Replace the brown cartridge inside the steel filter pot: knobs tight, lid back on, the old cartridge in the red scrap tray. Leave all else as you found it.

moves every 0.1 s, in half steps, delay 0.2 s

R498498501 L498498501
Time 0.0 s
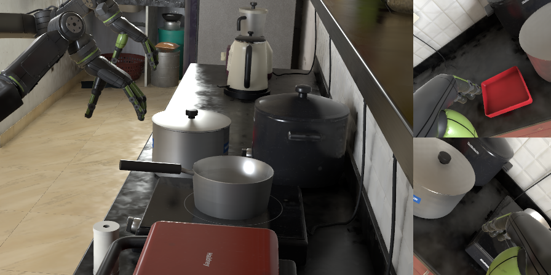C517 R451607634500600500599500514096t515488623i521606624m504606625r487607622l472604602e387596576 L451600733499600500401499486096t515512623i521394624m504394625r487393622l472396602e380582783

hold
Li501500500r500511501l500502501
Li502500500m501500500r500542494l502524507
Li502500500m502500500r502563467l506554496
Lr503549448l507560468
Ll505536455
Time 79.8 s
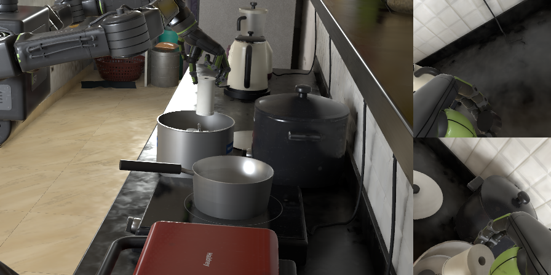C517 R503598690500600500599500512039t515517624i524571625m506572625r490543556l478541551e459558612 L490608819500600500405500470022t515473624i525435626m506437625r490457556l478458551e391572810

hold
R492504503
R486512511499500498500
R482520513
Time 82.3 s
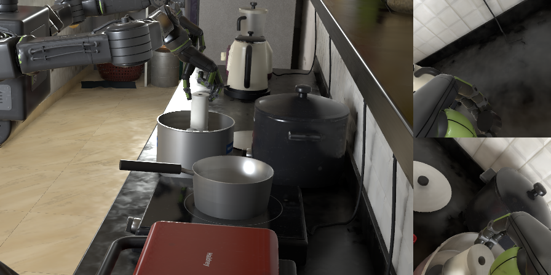C517 R500609694500600499599500512040t515517624i524571626m507573626r490543556l478541551e460563614 L490608819500600500405500470022t515473624i525435626m506437625r490457556l478458551e391572810

R496550498
R496556498
R498556497
R499550498
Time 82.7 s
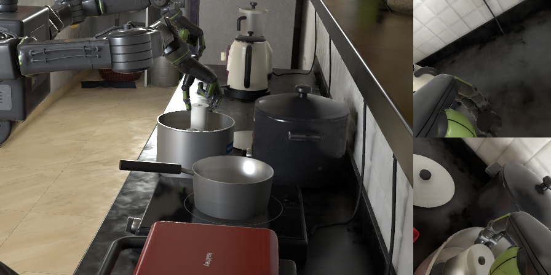C517 R500618694500600499599500512040t515517624i524571626m507573626r490543556l478541551e461567614 L490608819500600500405500470022t515473624i525435626m506437625r490457556l478458551e391572810

R497542500
R499530498
R498516497
R498506497
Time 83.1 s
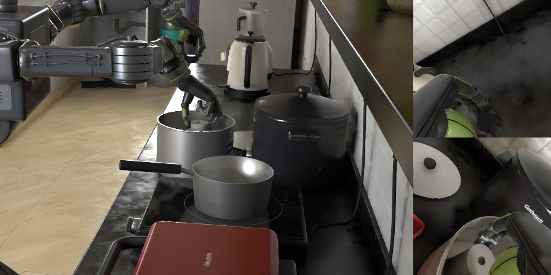C517 R500630694500600499599500512040t515517624i524571626m507573626r490543556l478541551e461573614 L490608819500600500405500470022t515473624i525435626m506437625r490457556l478458551e391572810

hold
hold
hold
R499498498t500512498i499494499m500494498 L500498483500494500500
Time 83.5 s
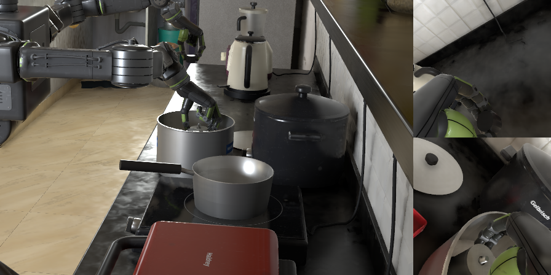C517 R500633694500600499599500512040t515517624i524571626m507573626r490543556l478541551e462575614 L490608819500600500405500470022t515473624i525435626m506437625r490457556l478458551e391572810

R499496498t499500500i500499500m500499500 L500498463500486500500
R498480497t500498500i500502500m500502500 L500496437502476499500
R498460497t500497500i500504500m500504500 L502498416502468499500t502485496i497511496
R498434497t501493500i500512500m500510500r500499502l500499501 L501498402500462500500t502482495i497512496m500506497
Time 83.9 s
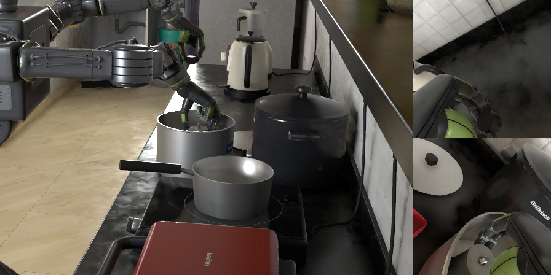C517 R500632694500600499599500512042t515515624i524572626m507573626r490543556l478541551e461575614 L490608814500600500407500463022t515473624i525435626m506437625r490457556l478458551e391572810

R496420495t500494500i500509500r500497503l500499504 L502500393500460500500t502480494i498513495m500507497e550462487
R494416482t500498500m500505500r500498506l500499503 L503500390500458500500t502479494e564450479
R488422464501502502500t500501500r500499504l501499505 L503498390498456501500i498513496e577444469
R480446430503506500500t500502500l501499504 L501500389498456501500e587446459
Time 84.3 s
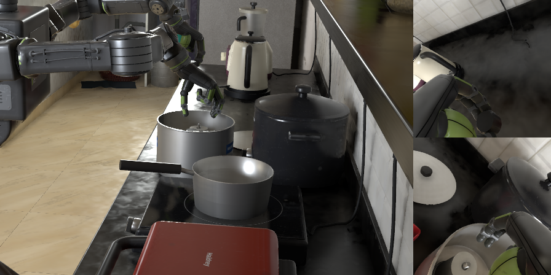C517 R499618693500600499599500512058t515509624i524582626m507583626r490540559l478540554e461568614 L491609793500600501421501439022t514473624i524435625m506438625r490457556l478458551e398568808

R472474403502510499500r500500502l501499504 L501500389500456500500e594450449
R468490391500510500500m500499500r500500502l500500502 L501500389499456498500e595450436
R468490391498510501500r500500502 L501500389499456498500
R467492392498510501500r500500502l500500501 L501500392498456501500
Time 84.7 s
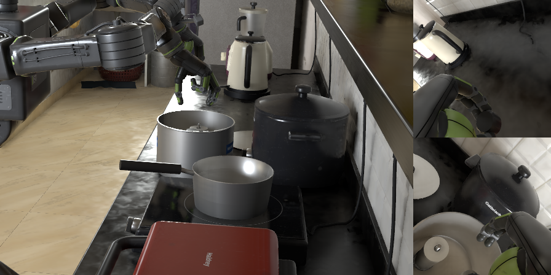C517 R495609677501600501600499507057t515511624i524583626m507583626r490540563l479539558e458563601 L491609770500600501444501417022t514473624i524435625m506437625r490457556l478458551e416556800

R467492392498510501500r500500502 L502500393498456501500
R467492392500508500500 L504500392498458501500e580472400
R468490394500508500500 L503500390499458498500e569464388
R468490391498510501500 L501498392499458498500e557462382
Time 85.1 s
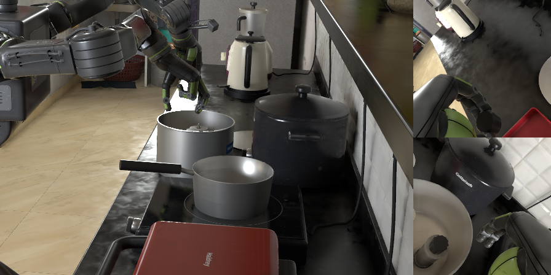C517 R488608652501600500600499499056t515511624i524583626m507582626r490540566l478539560e446563576 L492610744499600500478500403022t514473624i524435625m506437625r490457556l478458551e440547777

R468490391498510501500 L501500392500456500500e547470377
R468492394498510501500 L502500393500456500500e539482376
R468492394500510500500 L502500393500458500500t504479494e535504384
R468490394500510500500 L502500396497458500500e532522393
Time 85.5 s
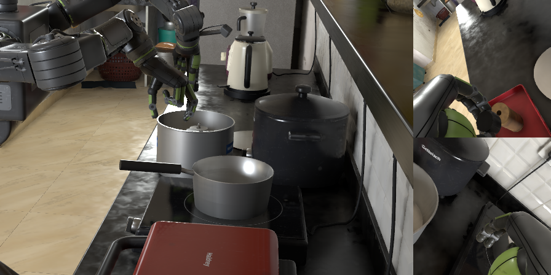C517 R482606631501600500600499493056t515511624i524583626m507582626r490540566l478539560e434564562 L493610724500600501506501400022t514473624i524435625m506437625r490457556l478458551e448541758

R467490397498510501500 L501504399497458500500e526532398
R469490403498508501500 L501516412499464498500
R472490413498508501500 L500528430499472498500
R479492436 L500534463497484500500
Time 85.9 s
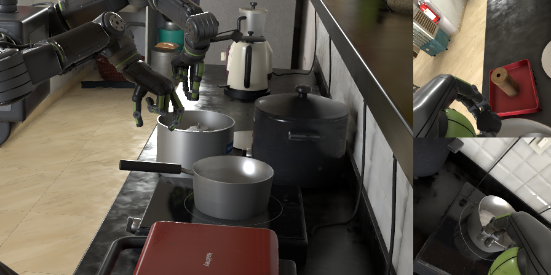C517 R476605608500600500599500486056t515511624i524583626m507582626r490540566l478539560e413568548 L494611701500600501537501407022t515473624i524435625m506438625r490457556l478458551e455544734

R486494461500504500500 L500532490498494501500
R492496483 L500518503t503483495i498512496m500505498
Lt502486496i498510497m500504499
hold
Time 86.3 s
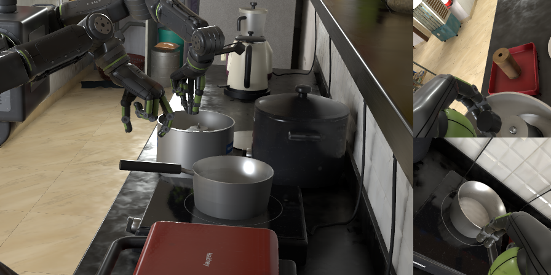C517 R472604595500600501598500482056t515511624i524583626m507582626r490540566l478539560e398572544 L494618694499600501546501411022t515473624i524435625m506438625r490457556l478458551e457552724

hold
hold
hold
R498496504 L498498507
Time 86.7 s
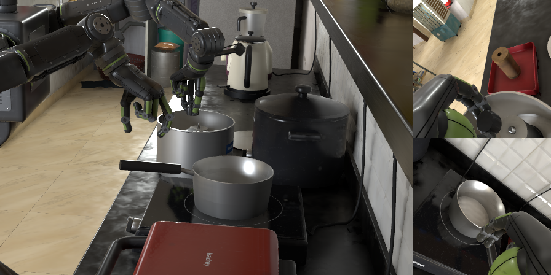C517 R472604595500600501598500482056t515511624i524583626m507582626r490540566l478539560e397572544 L494618693499600501546501411022t515473624i524435625m506437625r490457556l478458551e457552724

hold
R498498504
R498498504
hold
L500500503e503508500
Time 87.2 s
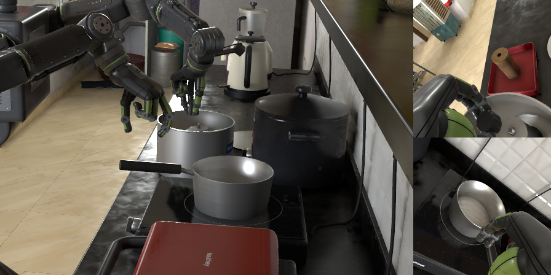C517 R472604595500600500598500482056t515511624i524583626m507582626r490540566l478539560e397572544 L494618694499600500546501411022t515473624i524435625m506437625r490457556l478458551e457552725

L510506500e508524494
L522514496e509538486
L521520494e508540481
L513520498e506532488
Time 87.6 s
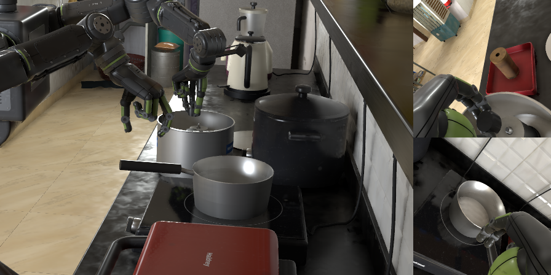C517 R472604596500600500598500482056t515511624i524583626m507582626r490540566l478539560e397572544 L496619694499600500546501411022t515473624i524435625m506437625r490457556l478458551e458554725

L504512502
hold
L497498502
hold
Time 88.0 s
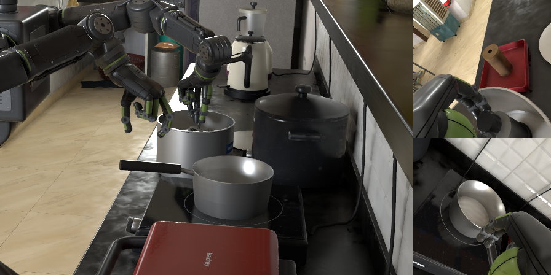C517 R472604596500600501598500482056t515511624i524583626m507582626r490540566l478539560e397572544 L498623693499600500546501411022t515473624i524435625m506437625r490457556l478458551e460560723

L498498501
L498500501
L498504501
L498506501e503516500
L498506501
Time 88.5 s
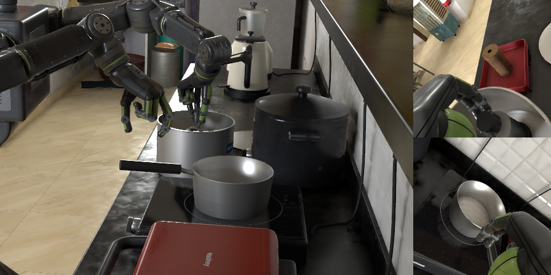C517 R472604595500600501598500482056t515511624i524583626m507582626r490540566l478539560e397572544 L498624693499600500546501411022t515473624i524435625m506437625r490457556l478458551e460561723

L498506504
L497508502
L497508502
L498506501
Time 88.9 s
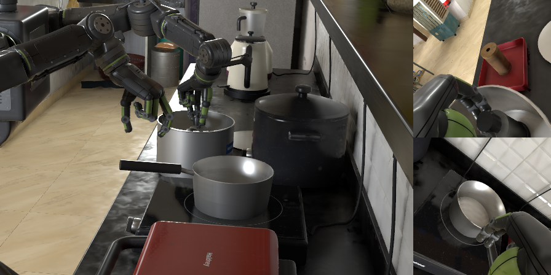C517 R472604596500600500598500482056t515511624i524583626m507582626r490540566l478539560e397572544 L499625693499600501546501411022t515473624i524435625m506437625r490457556l478458551e460563723

L498504501
L498504501t502485496m499505498
L498498501t502482495i499512496m499507497
Lt502481494
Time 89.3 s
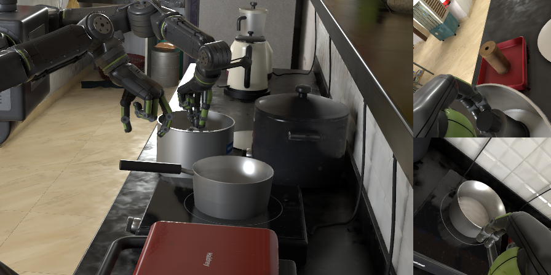C517 R472604596500600501598500482056t515511624i524583626m507582626r490540566l478539560e397572544 L499627693500600501546501411022t515473624i524435625m506437625r490457556l478458551e460564723

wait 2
Li497513496
hold
Lt502483496i498512497m500506498
L497498502500508500500t502487497i499510497m500504498
L497498502500518500500e502506509
L498498504500534500500
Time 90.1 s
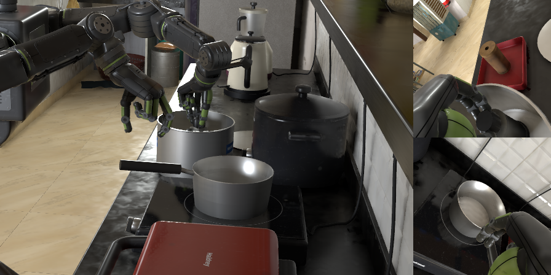C517 R472604596500600500598500482056t515511624i524583626m507582626r490540566l478539560e397572544 L499627693499600501546501411022t514472624i524435625m505437625r490457556l478458551e460564723

L498498504500552500500
L499498506500574500500
L499498506500592500500
L500498507500602500500t501485496i498510497e490462557
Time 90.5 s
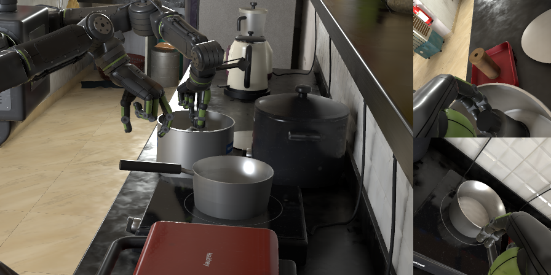C517 R472604596500600501598500482056t515511624i524583626m507582626r490540566l478539560e397572544 L498627693499600501523501403022t515473624i525435625m505437625r490457556l478458551e460563726

L502498506500604500500t502483495i498511497m500506498
L502498506500604500500t502481495i498512497
L502498506500604500500t503479493i498513496m500507497e480478580
L504498505500604500500
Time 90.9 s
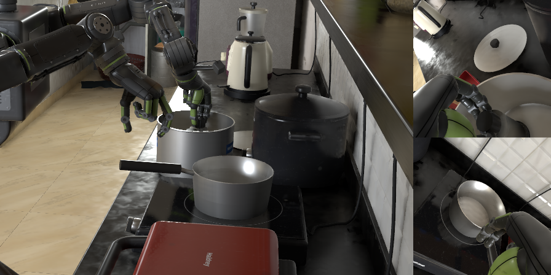C517 R472604595500600501598500482056t515511624i524583626m507582626r490540566l478539560e397572544 L499627694500600501453500412022t514473624i524435625m505437625r490457556l478458551e459556738

L504498505500604500500e472494589
L505496504500604500500t503479494
L505496504500604500500e467510585
L504498502497596500500
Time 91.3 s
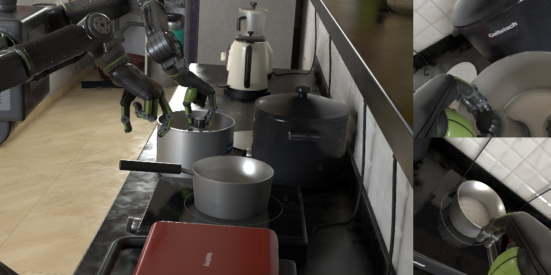C517 R472604596500600501598500482056t515511624i524583626m507582626r490540566l478539560e398572544 L499627694500600501404500471021t514473624i525436625m506438624r490457556l478458551e454553756

L504498502497586500500e474510552
L504498502498580501500
L503498500500572500500
L503498500500566500500
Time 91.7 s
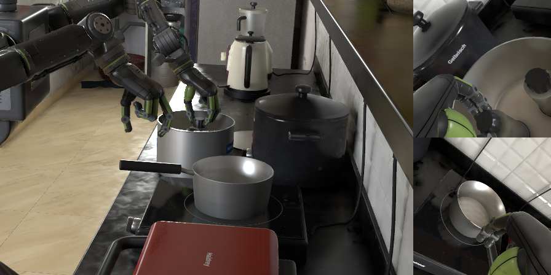C517 R472604596500600500598500482056t515511624i524583626m507582626r490540566l478539560e397572544 L500627694500600500409500541021t515473624i525436625m506438624r490457556l478458551e447555771

L503496500498564501500
L503498500498566501500e510576510
L503498500498570501500e516598501
L502498499498576501500m500505498e521598482
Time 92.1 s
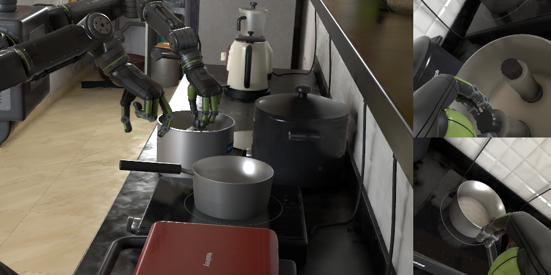C517 R472604596500600501598500482056t515511624i524583626m507582626r490540566l478539560e397572544 L500627693500600501441499581021t515473624i525435625m506438624r490457556l478458551e446560775

L502498499500588500500
L499498498501598502500
L498498497500604503500
L496498498500602503500
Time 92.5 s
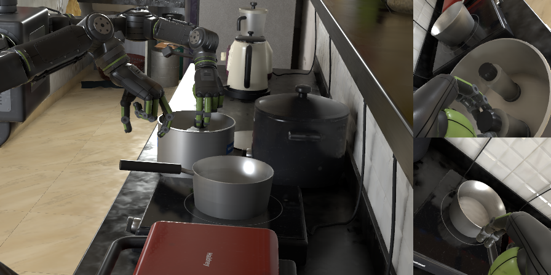C517 R472604596500600500598500482056t515511624i524583626m507582626r490540566l478539560e397573544 L501627693501600500494500600021t515473624i525435625m506438624r490457556l478458551e451578771

L495498496500584503500e530494410
L493498498501562502500
L494496499501534502500t500480494
hold
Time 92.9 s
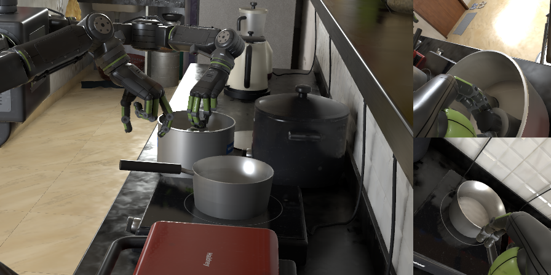C517 R472604596500600500598500482056t515511624i524583626m507582626r490540566l478539560e397572544 L501627692500600499564500577021t516473624i525435625m506438624r490457556l478458551e459580751

hold
L496498501t501484496i498510497m500504499
L495498504500498500500t501495499i499503499m500502499
L495498504500494500500t501501500i500499500m500499500
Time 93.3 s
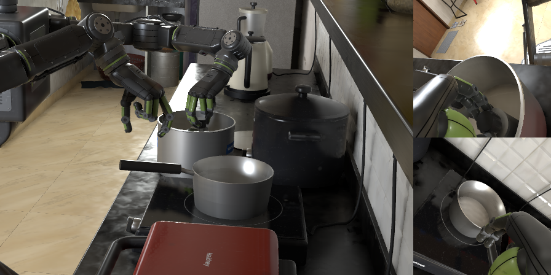C517 R472604596500600500598500482056t515511624i524583626m507582626r490540566l478539560e397572544 L500627692500600500571500570021t514473624i525435625m506438625r490457556l478458551e460580749

L495498504500484500500t501503500i500496500m500497500
L495498504500464500500t501504500i500495500m500495500
L498498504500442500500t501508500i500491500m500489500r500501504l500502504e482500559
L498498504500414500500i499494500r500501503l500501503
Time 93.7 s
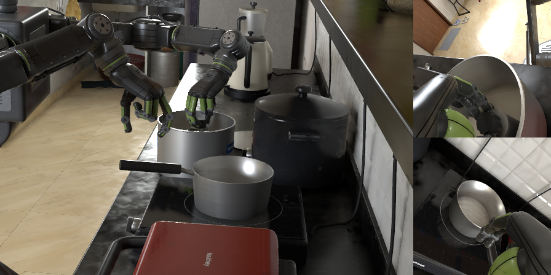C517 R472604595500600501598500482056t515511624i524583626m507582626r490540566l478539560e397572543 L500627692500600500567500574026t514476624i525433625m506436625r490457556l478458551e459580751

L498498504499396498500t501503500r500502506l501502505e461488592
L498500504499398498500r500501504l501500503e461474582
L498496501497408500500t500498500m501499501l500500503e466458558
L498496501497414500500r500500502l500500502
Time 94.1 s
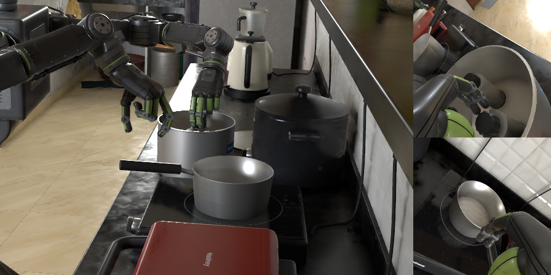C517 R472604596500600500598500482056t515511624i524583626m507582626r490540566l478539560e397572543 L500627693500600501515499599042t515483624i524426625m506426625r490459560l478460554e453579767

L498498501497420500500r500500502
L498498501499424498500r500500502l501500501
L498498501500424500500r500500502l501500501e497474500
L498496501500422500500e506492491
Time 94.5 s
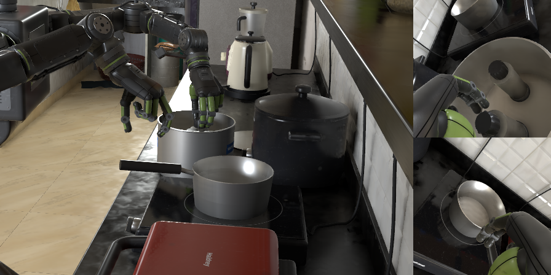C517 R472604596500600501598500482056t515511624i524583626m507582626r490540566l478539560e397572543 L500627693500600500447500585041t515481624i524425625m507425626r490459564l478460558e447568777

L498498501499418498500l500501501
L498498501499410498500r500500501
L498498501500400500500e532490443
L498496501500390500500
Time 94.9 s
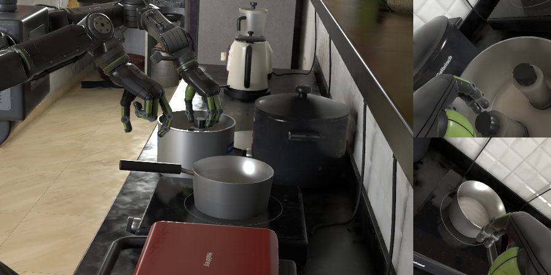C517 R472604596500600500598500482056t515511624i524583626m507582626r490540566l478539560e397572544 L500627693500600500413499549041t515481624i524425625m507425626r490460565l479461559e448567775

L498494501500384500500e540488407
L498490501500382500500
L497486502500382500500e530492397
L494486502501382502500e521476394
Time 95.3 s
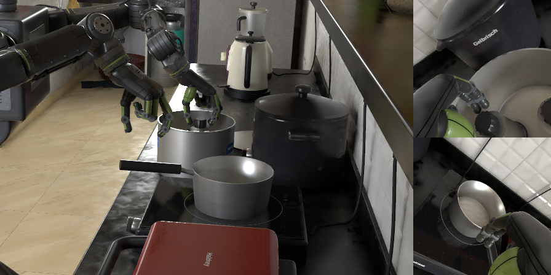C517 R472604596500600500598500482056t515511624i524583626m507582626r490540566l478539560e397572544 L500627693499600499404499474041t515481624i524425625m507425626r490460566l478461559e455565760

L494492502502382503500e510460390
L496498501501382502500e502464393
L496502501500382500500e499486406
L497504500500390500500
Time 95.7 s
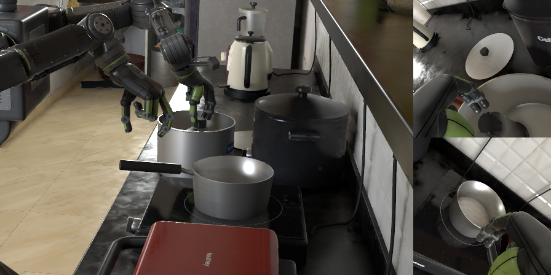C517 R472604596500600500598500482056t515511624i524583626m507582626r490540566l478539560e397572544 L500625693500600500458500409041t515481624i524425625m507425626r490460566l478461559e460560739

L498508501498412501500
L497510502498440501500
L497506502500470500500
L497500502
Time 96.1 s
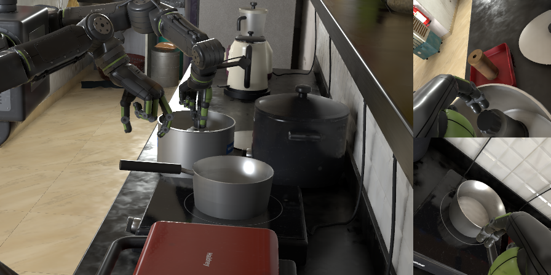C517 R472604595500600500598500482056t515511624i524583626m507582626r490540566l478539560e398572544 L500626693500600500534500406041t515481624i524425625m507425626r490460566l478461559e460562724

hold
hold
L498498504t500491500i500508500m500509500
L500498507500502500500t500488500i500512500m500513500
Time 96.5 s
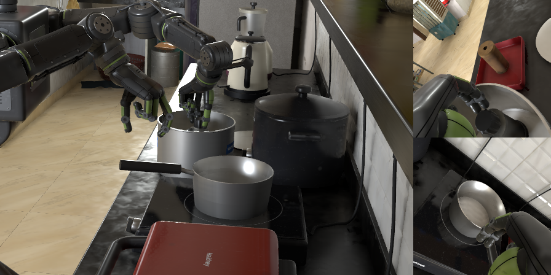C517 R472604596500600500598500482056t515511624i524583626m507582626r490540566l478539560e397572544 L500627693500600500546500411041t515481624i524425625m507425626r490460566l478461559e460565723

L501496504500508500500t500488500i500512500m500513500
L500496503500516500500t500499499i500500499m500501499e501502504
L497498502499532498500t501490497i499501499m499503497r500500498l501500499
L500498503499550498500t502482494i499505497m499507495r500500497l501500497e502494523
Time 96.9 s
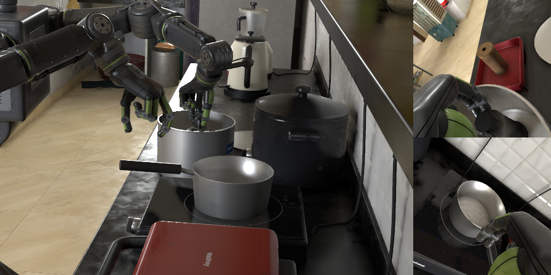C517 R472604596500600500598500482056t515511624i524583626m507582626r490540566l478539560e397572544 L500627693500600500542500409025t515474625i524434626m507434627r490460566l478461559e460564724

L500496503502576499500t501479493i499508497m499508496r500500497
L498496504502594499500t501479494i499509498m500510497r500500497l501500497
L498496504500604500500t500480494m500510497r500500497
L498494504500606500500r500500497l500500498e488464564
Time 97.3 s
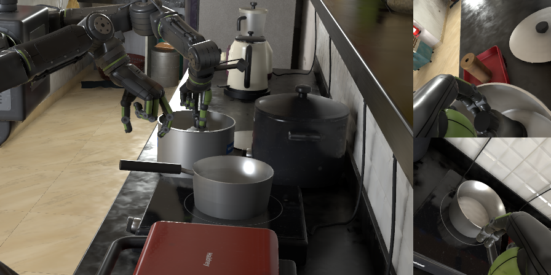C517 R472604595500600501598500482056t515511624i524583626m507582626r490540566l478539560e397572544 L500627693500600500508500400023t516472624i524434624m506434625r490460563l479461557e460563729

L498496504500606500500r500500497l500500498
L498496504500606500500
L500496503500606500500r500499497l500499498e477486585
L500496503500606500500
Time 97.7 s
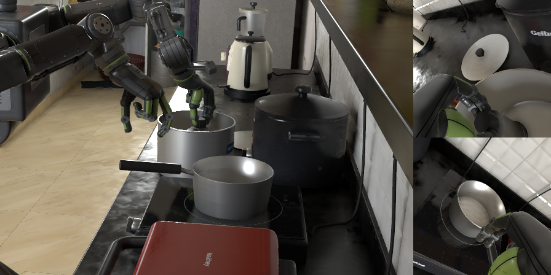C517 R472604596500600501598500482056t515511624i524583626m507582626r490540566l478539560e397572544 L500627693500600500436500423023t516472624i524435625m506434625r490460560l479461554e458556743

L500496503500606500500e468500587
L500496503500606500500t499480493r500499499l500499499
L500496503499596498500e469510568
L500496503499586498500
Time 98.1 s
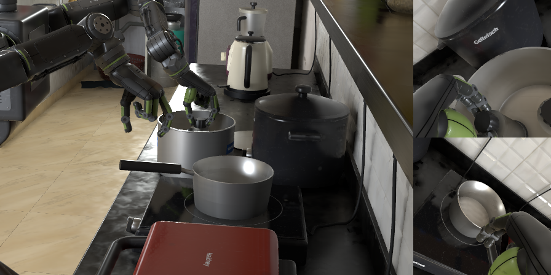C517 R472604596500600501598500482056t515511624i524583626m507582626r490540566l478539560e397572544 L500627693499600501400499492023t516472624i524435625m506434625r490459557l479460552e452555761

L500496503498578501500r499499499l500499499
L500496503498572501500
L501496502498566501500
L500496500498564501500
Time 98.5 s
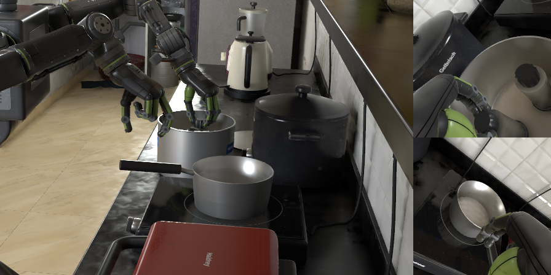C517 R472604596500600501598500482056t515511624i524583626m507582626r490540566l478539560e397572544 L500627693500600501416500555023t516472624i524435625m506434625r490458557l478459551e447557773

L500496500500568500500e509566506
L500496500500572500500e513590500
L498496501498578501500e521592482
L498496501501590502500t498480494r500499500
